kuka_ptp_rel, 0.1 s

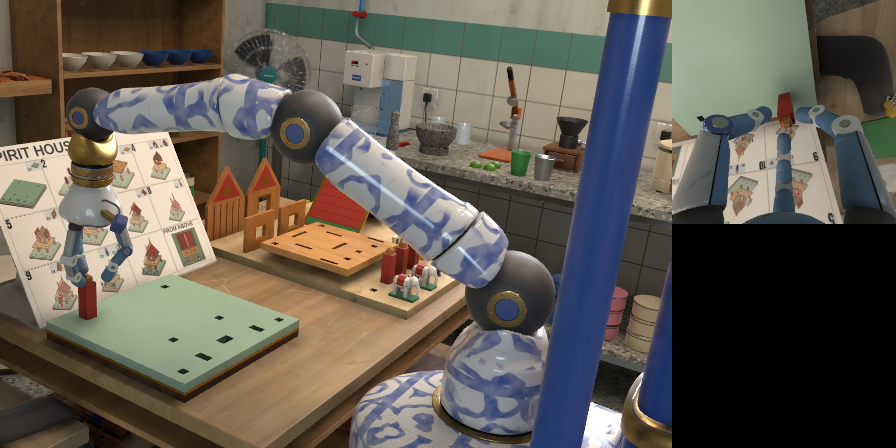R joints -16 52 -2 49 0 75 -30, 670 160 106, 8 -1 -100, 70 71 5, 32, tips 0 -25 147, 20 12 146, -21 12 146. Torso joints 491. Base. Camera -197 866 555, 49 -81 -30, -84 -54 8

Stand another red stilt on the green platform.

PTP_REL {A1 0.65, A2 -3.25, A3 -0.06, A4 4.62, A5 -0.06, A6 -1.21, A7 -0.74}
GRIP(32.9)
